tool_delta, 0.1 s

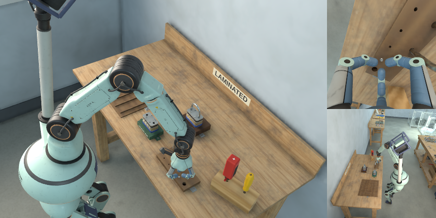R 135 1286 861, 0 100 0, 84 0 55, 19, tips 0 -18 133, 15 9 132, -15 9 132. Base. Camera 1317, 4 71 70, 100 -5 0

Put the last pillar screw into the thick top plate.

R500500510500500500501t500500500i500500500m500500500 B500500500
